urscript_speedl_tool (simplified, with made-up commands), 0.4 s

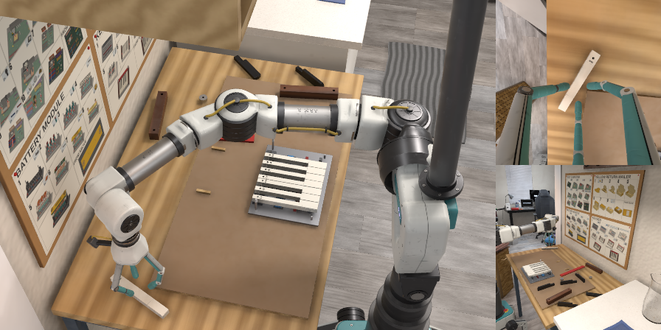R -278 1457 844, 0 100 0, 60 0 80, 41, tips 0 -27 199, 23 13 199, -24 14 199. Base. Camera 1513, -1 77 64, 100 1 0

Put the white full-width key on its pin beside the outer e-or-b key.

speedl(in_tool([0.002, 0.001, 0.072, 0.01, 0.01, 0.00]), a=5)
rq_move(195)
set_thumb([0.000, 0.000, 0.000])
set_index([0.000, 0.000, 0.000])
set_middle([0.000, 0.000, 0.000])
set_base([0.000, 0.000, 0.000])
